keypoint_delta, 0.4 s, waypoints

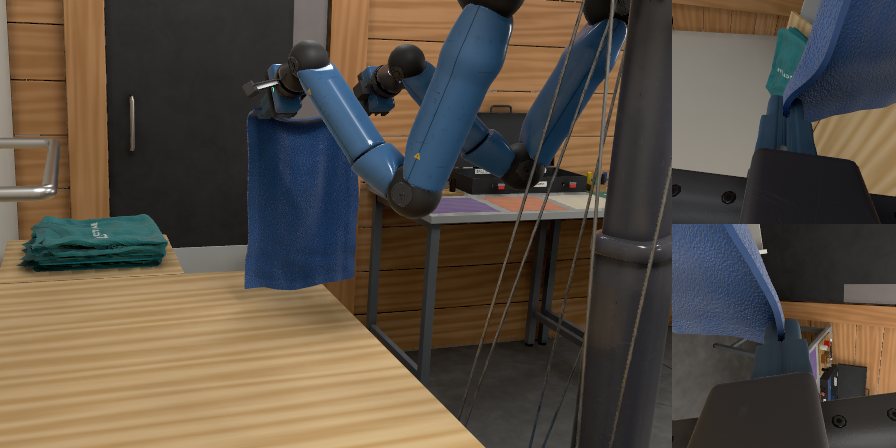R 50 149 1732, -42 50 76, -23 -86 45, 3. L -143 150 1630, -42 51 75, 24 86 -45, 3. Base. Camera 1384, 1 23 97, 100 -4 0

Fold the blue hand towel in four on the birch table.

R484491460519508504522517503 L470491477521508503524517502 B500500500
